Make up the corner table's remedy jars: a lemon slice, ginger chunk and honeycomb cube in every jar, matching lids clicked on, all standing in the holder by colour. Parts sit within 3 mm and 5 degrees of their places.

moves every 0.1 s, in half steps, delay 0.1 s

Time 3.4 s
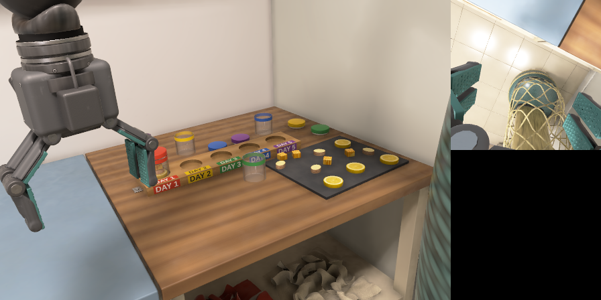C524 R459555341501600500579500561112e541462422

hold
B505500500
B518500500
B530500500
B535500500
B530500500
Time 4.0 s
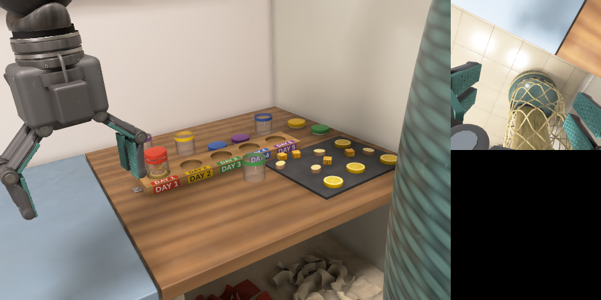C524 R454555349501600500579500561112e537462428

B517500500
hold
hold
hold
hold
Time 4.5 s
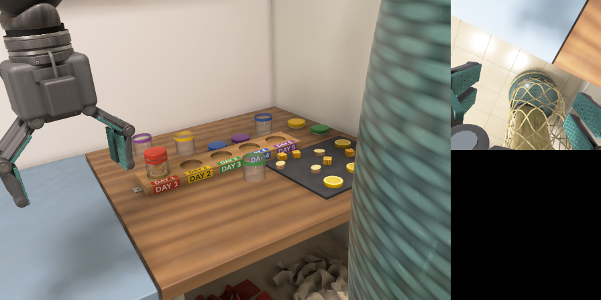C524 R450555353501600500579500561112e532462434

hold
hold
hold
hold
hold
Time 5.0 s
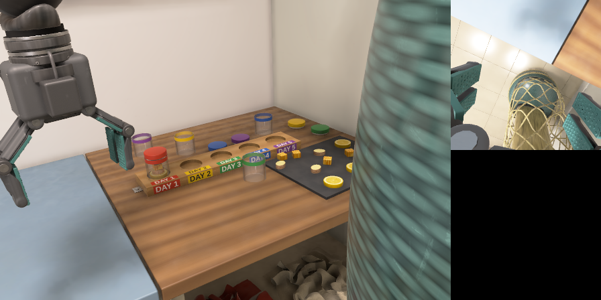C524 R450555353501600500579500561112e532462434

R500500500
R497504505501500503500
R492512514504502505500e502492497
R489520521506502509500e504484490
R485526528507502511500e506480490
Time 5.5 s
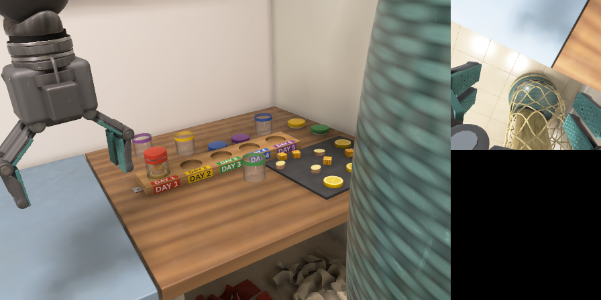C524 R449556355499600501580500561112e532461434

R481530538509504512500e508478491
R480534548511504516500e510474487
R479536557513502517500e512468484
R482536564513500520500e515466483
R484536572515498521500e519460481
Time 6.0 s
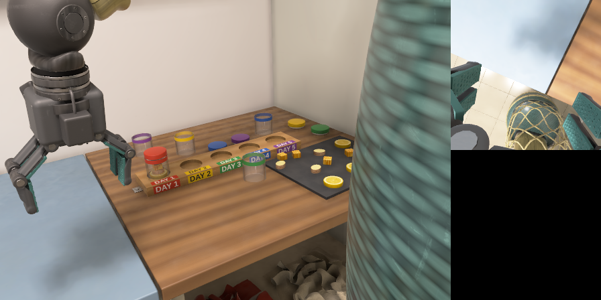C524 R444565366486599510581505559112e534455431

R488536580514496523500e521458478
R493530587514494523500e522454476
R500526592513492520500e523452474
R511522593513490517500e525452471
R522520594511486516500e529450468
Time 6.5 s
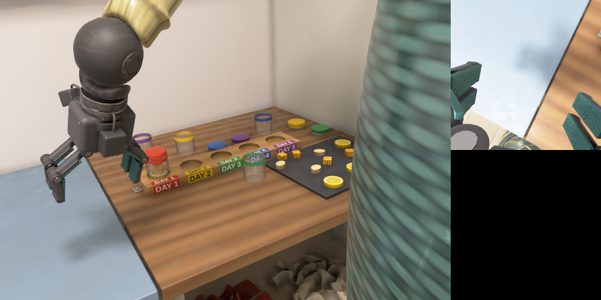C524 R441574389467592521576513564112e539444425

R536514595509484512500e531450465
R549510591507484507500e532450463
R564508586505482503500e532450463
R578504583501482498500e534450460
R591502577499486494500e533452457
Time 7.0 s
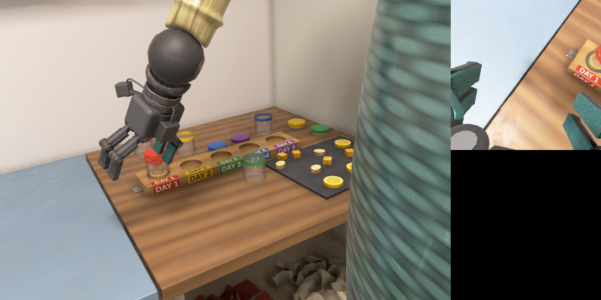C524 R455579416454587520562516577112e548431417

R603504573496492491500e527456453
R615504569494498487500e519458450
R623504564492504483500
R628500560491510480500
R631494555490512478500e500466439
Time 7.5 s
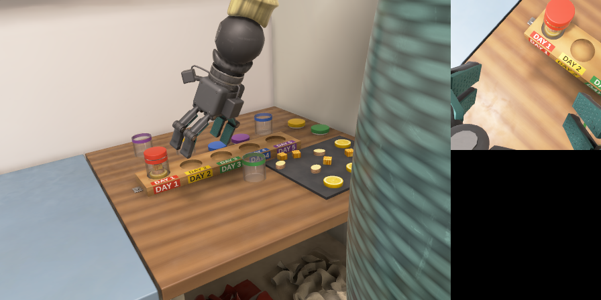C524 R482579434461591513560515579112e558420408

R632488546490514478500e497468440
R630484538490516478500e499472445
R625480530490516478500e498476450
R620478522492516479500e497478451
R610476516492518479500e496482457
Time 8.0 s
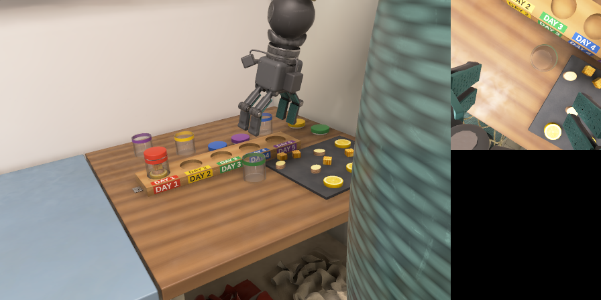C524 R521575446481598506573510568112e562412397

R600476510493516481500e495484462
R587478507494514482500e495488466
R575480504495514485500e495490471
R560482502496512488500e494492475
R543484498496508491500e493494481
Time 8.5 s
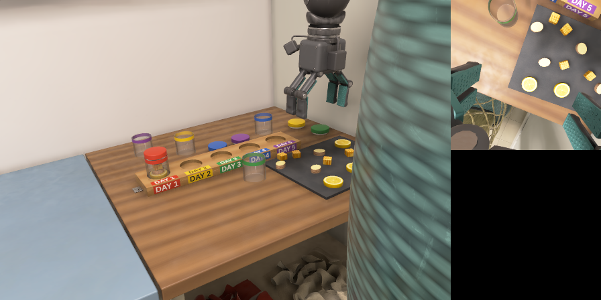C524 R546569448496600502582503557112e565408388

R529490499498506492500e491498488
R514496499e493500493
Re493502496
hold
hold
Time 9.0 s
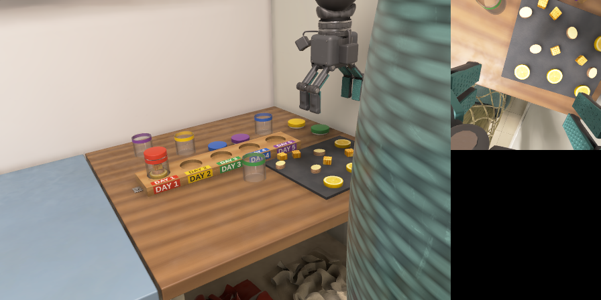C524 R552567448500600500584500554112e565407385

hold
R500500500500500500497
hold
R500506496500500500484
R500532493
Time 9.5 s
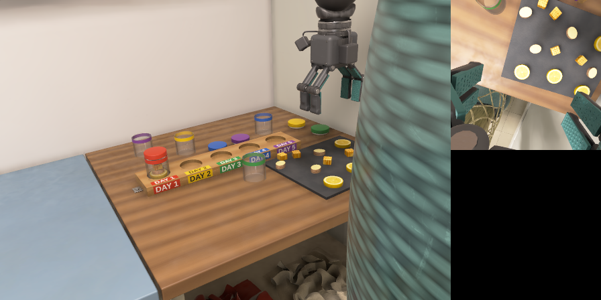C524 R552567448500600500584500554107e565407385

R501562491500500500478
R504588490
R505602489500500500477
R504602486
R503590488500500500490
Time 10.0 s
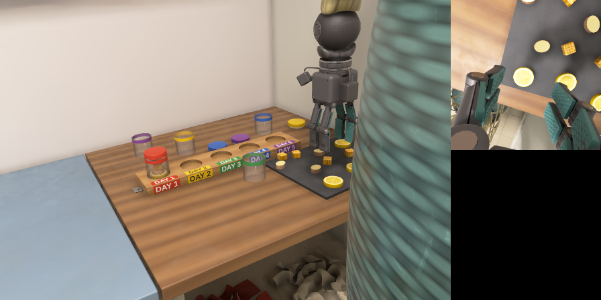C524 R553588445500600500584500554061e562415402

R501564491
R500540496
R499518497
R501504498
hold
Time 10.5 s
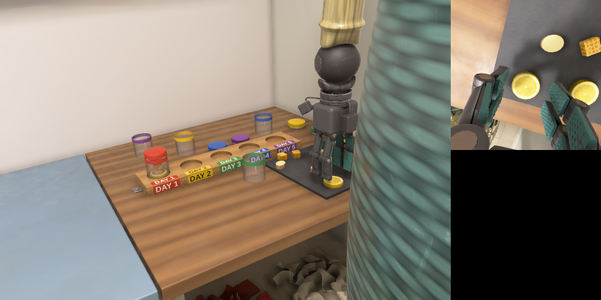C524 R553601443500600500584500554056e559426417

hold
R501506498500500500496
R501514498
R501524498
R500530500
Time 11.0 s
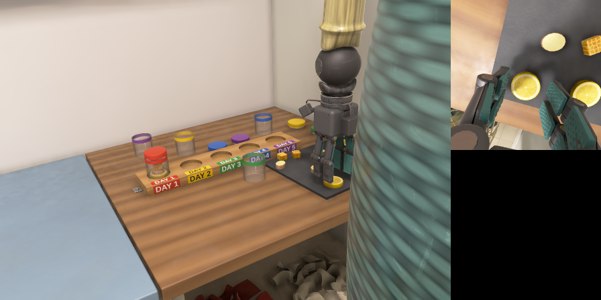C524 R553603443500600500584500554052e559427419

R500524500
R500514500
hold
hold
R498500499500500500489
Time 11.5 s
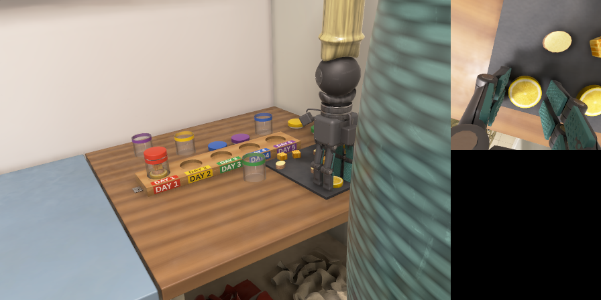C524 R554608443500600500584500554052e559431424

hold
hold
R500498500
hold
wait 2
R498488499
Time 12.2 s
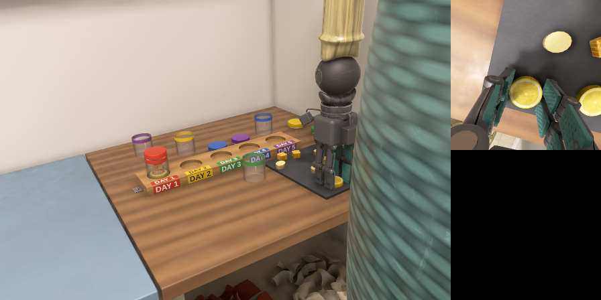C524 R554608443500600500584500554041e559431424

R493474503
R477458514
R460448527
R439452542
R424462552
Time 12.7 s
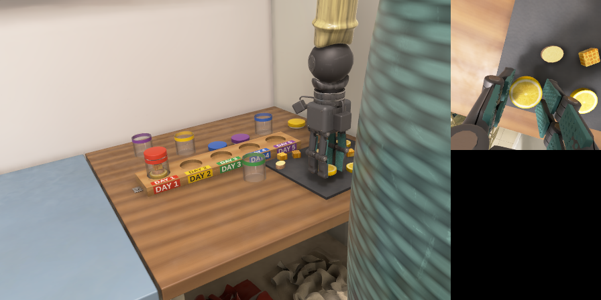C524 R549600446500600500584500554041e557426415

R416470556e444506468
R415474558e445512475
R415480558e450518486
R415486558e454524495
R417492559e454530502
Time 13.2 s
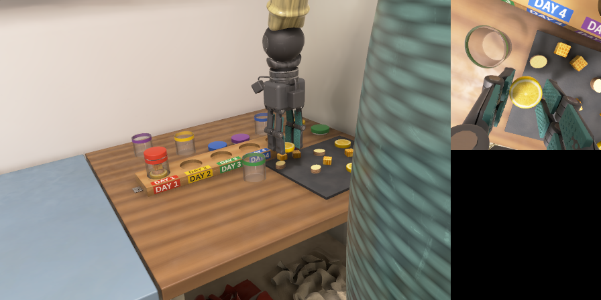C524 R527592462501600499584500554041e542427407

R414498560e454536507
R414500560e454540509
R414498560
R414498560
R415500558
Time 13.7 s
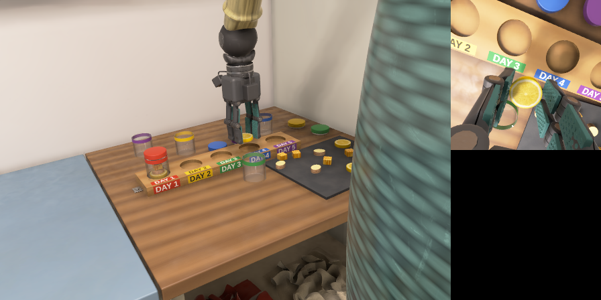C524 R503591478501600499584500554041e529438409

R415500558
R414498560
R416498561
R417500559
R422500555e467560520
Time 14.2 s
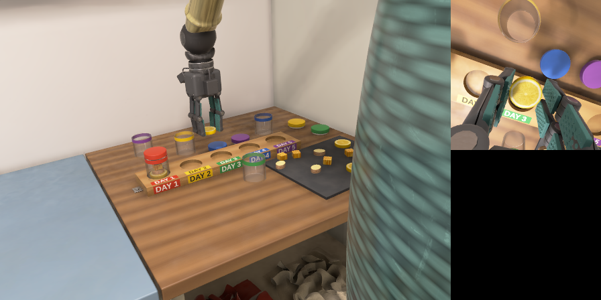C524 R480590495501600499584500554041e519452414

R431502547
R452506532
R474508519
R490506508
hold
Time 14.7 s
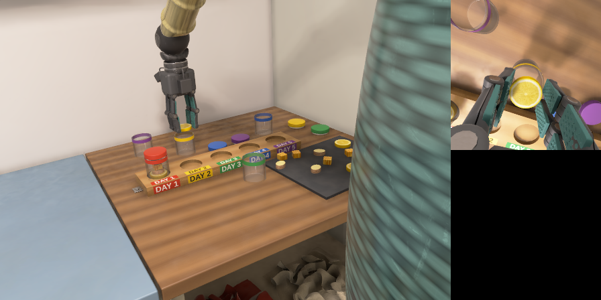C524 R464591505501600499584499554041e512465419

hold
R500498500
hold
hold
hold
hold
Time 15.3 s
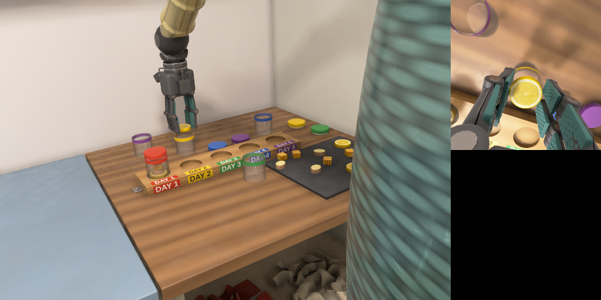C524 R463592506500600500584500554041e512466419

R501504498
R501510498
R501514498
R500514500500500500510
hold
hold
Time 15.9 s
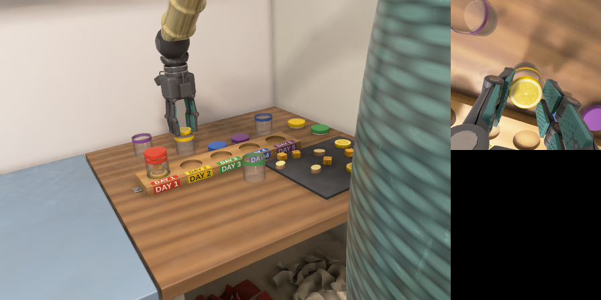C524 R464595506500600500584500554046e512467420

hold
hold
hold
R506490494
R516482489500496500500
R542480477500492500500
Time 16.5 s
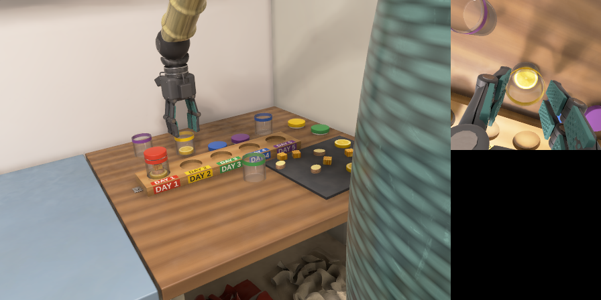C524 R464595506500600500584500554051e512466420

R567488464500492500500
R585496454500490500500
R593502449500488500497
R595506448500488500500
R596508447498488499500e545450492
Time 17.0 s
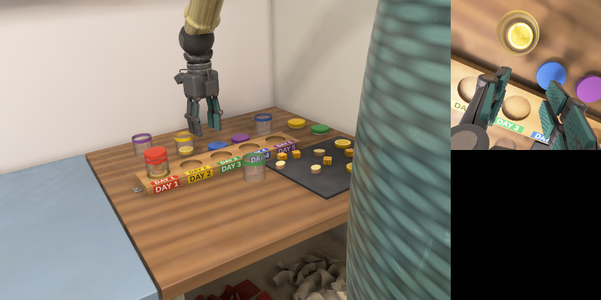C524 R482592495500600500579500561048e522451417

R595508448498488499500
R595508448499488497500
R595508448499488497500
R595510448498486499494
R595510448500486500500
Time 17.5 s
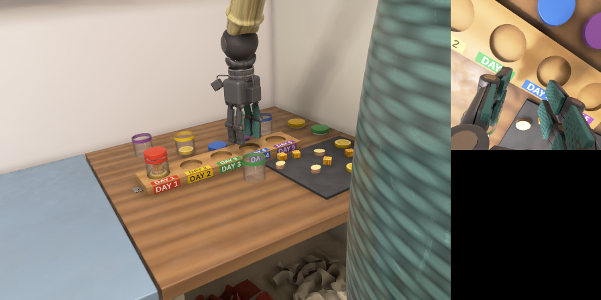C524 R509594481500600500572500570048e535438416

R595508448500488500500
R595508448498488499500
R594508447499488497500
R588510453499490497500
R577512458498490499500
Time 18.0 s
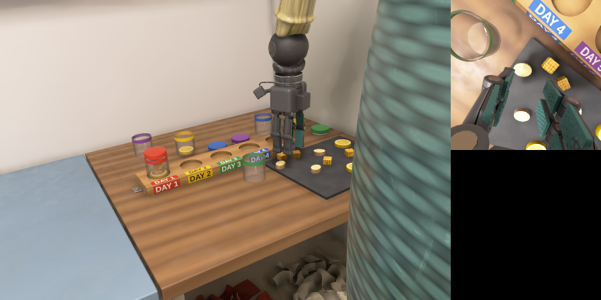C524 R535597467500600501562500578042e553430418

R553516471500492500500
R528516485
R510510495
hold
R501500498
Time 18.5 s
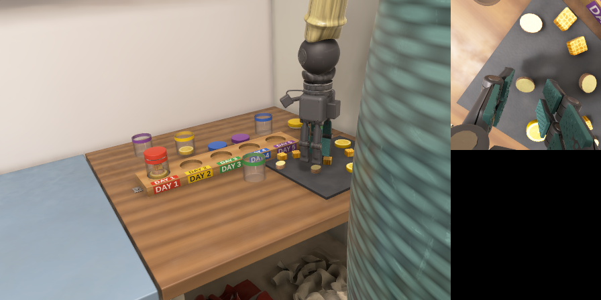C524 R547600460500600500558500581042e561429422

hold
R500502500498498499496
R498508499
R499516497500498500500
R501526498
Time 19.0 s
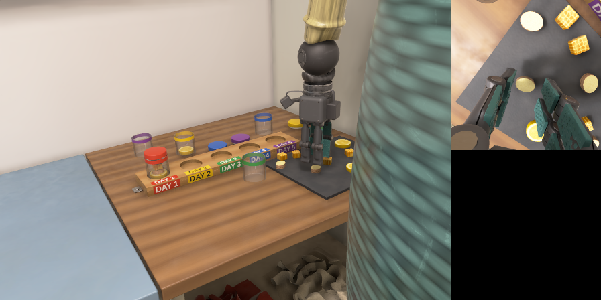C524 R547601460500600500558500582038e561430422

R500532500
R500526500
R500514500
R498504499
hold
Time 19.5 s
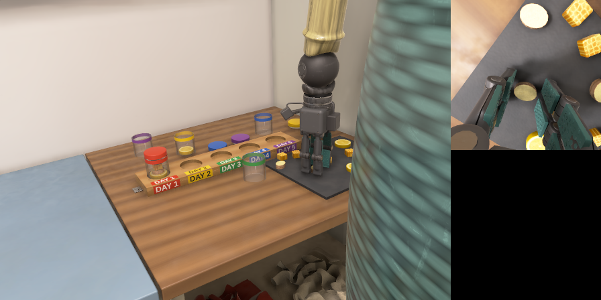C524 R548608460500600500557500582038e559434427

R500500500500500500486
hold
hold
hold
hold
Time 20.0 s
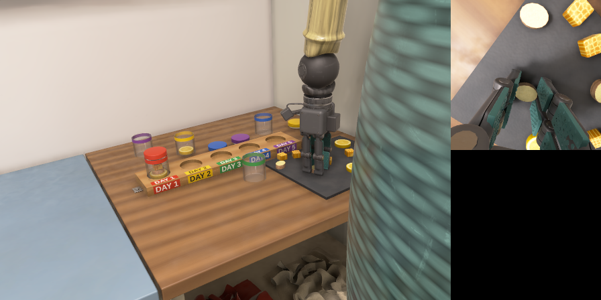C524 R548608460500600500557500582025e559435427

hold
R498488499
R493474503
R477462511
R456456522e474480463
R432466534e456494468
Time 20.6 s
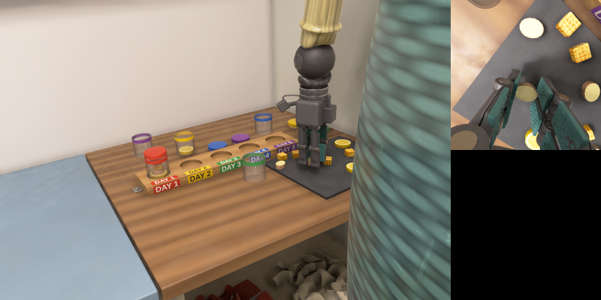C524 R544602462500600500557500582025e559431424

R414478544e449508483
R409486549
R410488550
R410488548
R410488548
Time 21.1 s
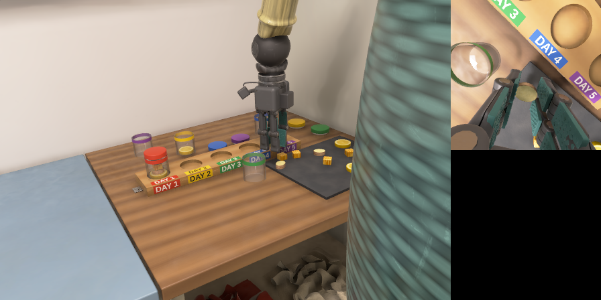C524 R521597474501600500557500582025e546434419

R410486548
R411488549
R411488549
R410488548
R409488549
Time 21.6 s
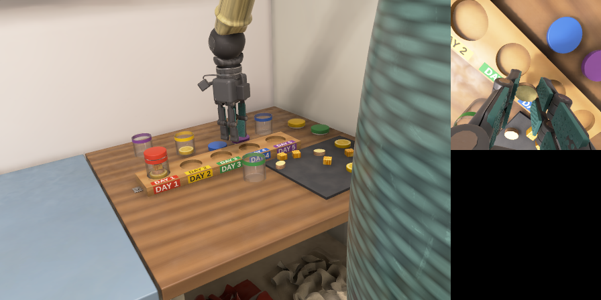C524 R496593488501600499557500582025e534442419

R409488549e455546505
R411490549
R412494547
R419502544
R432512538
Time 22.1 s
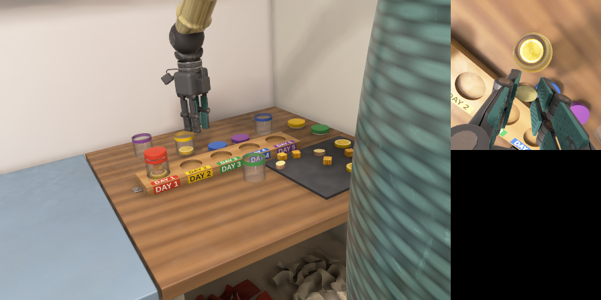C524 R472591501501600499557500582025e522456421

R456518525
R480520509
R494512501
R500504500
hold
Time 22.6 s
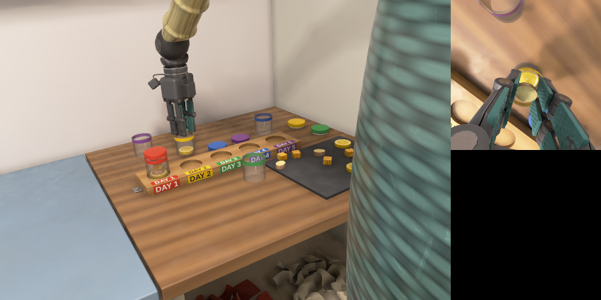C524 R463595506500600500557500582025e517466425

hold
R501498498500500500513
hold
hold
R500500500
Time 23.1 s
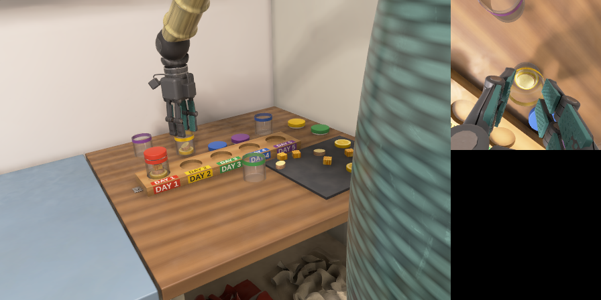C524 R464595505500600500557500582038e517466425

hold
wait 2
R504490498500498500500
R516482493
R540480485500496500500
R565486474500494500500
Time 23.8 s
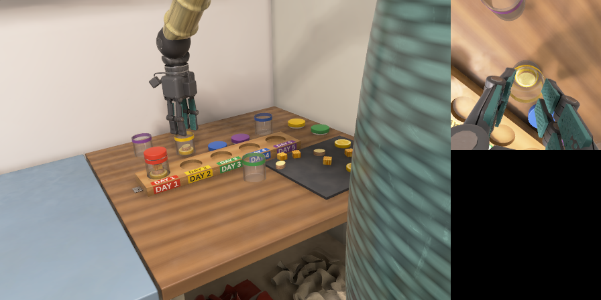C524 R465593505500600500556500583038e518463424

R584494467500494500500
R592502465500492500500
R594506462500492500500e542452493
R594506462498492499494
R596506463499492497500
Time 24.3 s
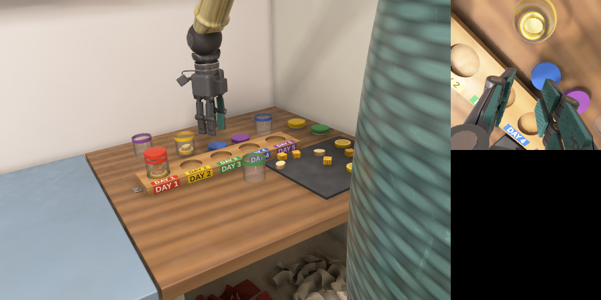C524 R487592496500600500551500586038e530449422

R597506464501492498500
R596508463500492500500
R594508462498492499500
R594508462498492499500
R596508463498494499500
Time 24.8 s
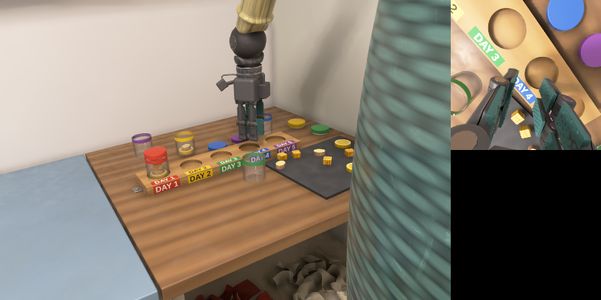C524 R513594486500600501544500590032e545438423

R595506464501494498500
R595508464501492498500
R594508462498492499500
R596508463498492499500
R586510466498492499500
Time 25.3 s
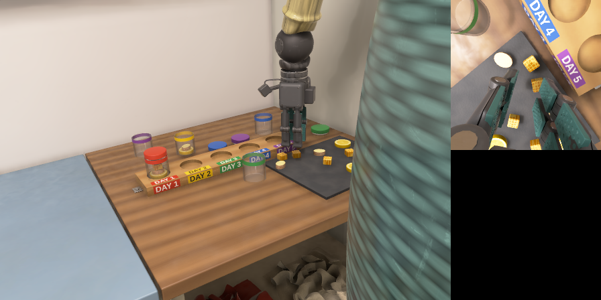C524 R537596477500600501538499592033e562431425

R574512471501494498500
R548514480501496498500
R525514490
R509510496
hold
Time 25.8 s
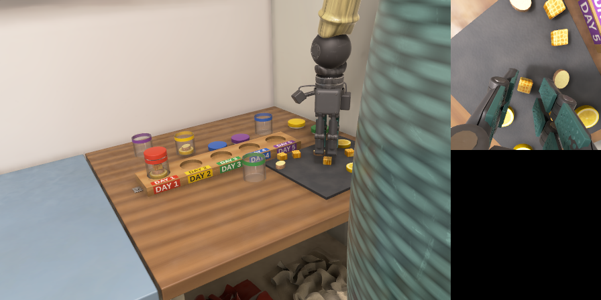C524 R556600469500600501533500594032e572430427

hold
hold
hold
R500508500500500500496
R499516497
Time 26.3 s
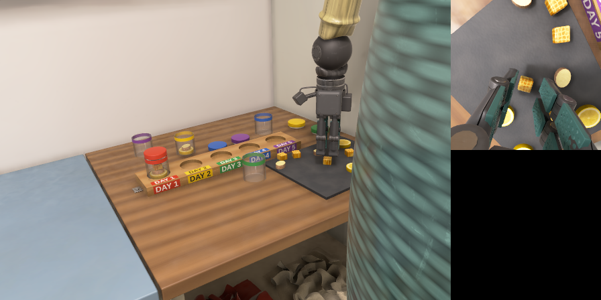C524 R557600469500600500533499594033e572430428

R499526497
R498532499
R498526499
R500516500
hold
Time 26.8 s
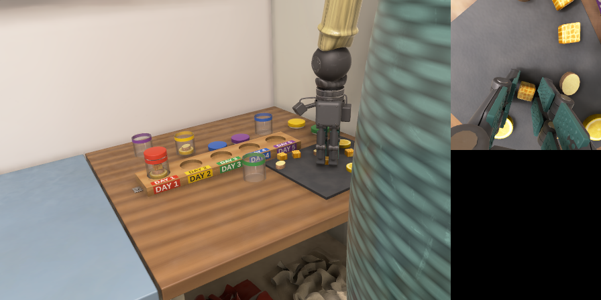C524 R557607469500600500533500594028e570435432

hold
R498498499500500500491
R498500499
hold
hold
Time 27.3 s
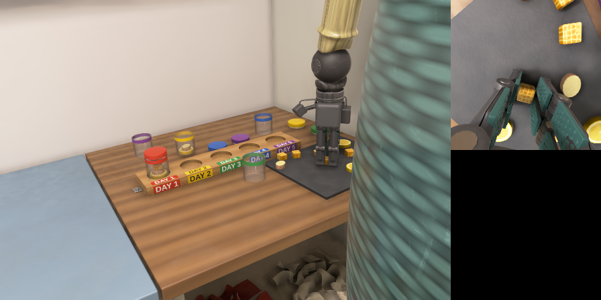C524 R557608469500600500533500594024e570436433

hold
hold
R498488499
R492474502
R472460511
R447456521e469482469
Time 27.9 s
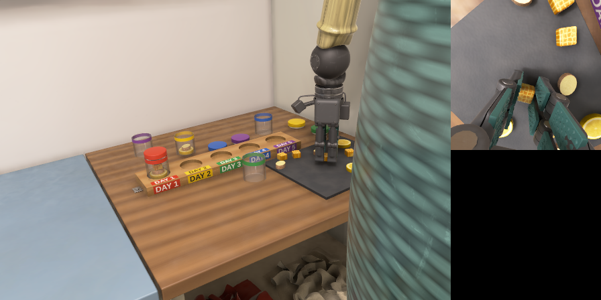C524 R555604470500600500533500594020e570434431

R424468528
R405480536
R399488539
R400488540
R401486538
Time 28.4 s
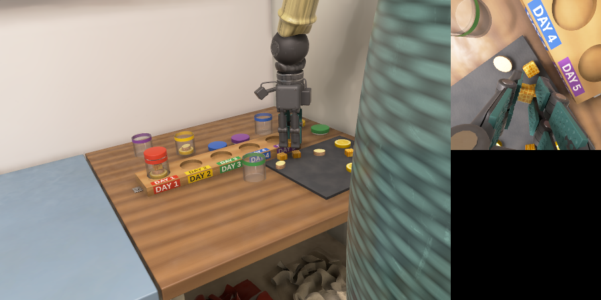C524 R532597479501600500533500594020e558433425

R400486537
R401488538
R401488538
R401488538
R401488538e447536498
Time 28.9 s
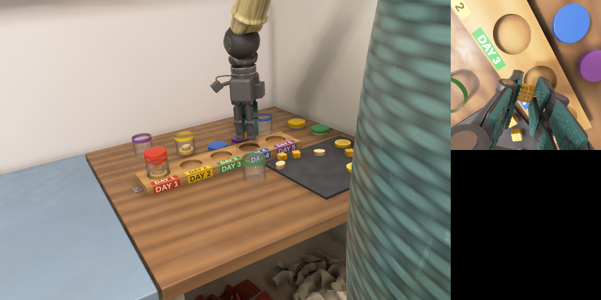C524 R505594489501600500533500594020e543440424

R401488538e449538499
R401488538e452542501
R401490538e455548505
R403492539e455552508
R410500536e459554510
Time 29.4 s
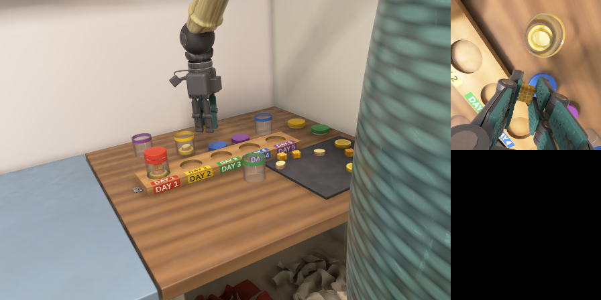C524 R481591499501600500533500594020e529452425

R421510529e462556512
R451518519e475544510
R478522510
hold
hold
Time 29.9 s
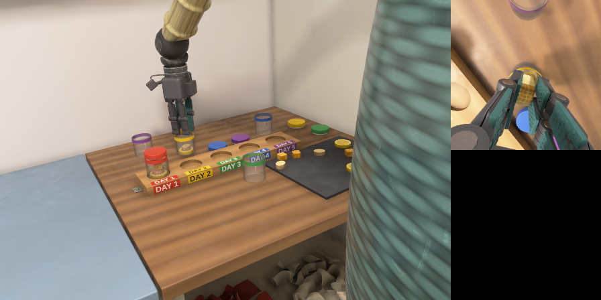C524 R463595506501600500533500594020e521465427

R501498498
hold
hold
R500500500500500500508
hold
hold
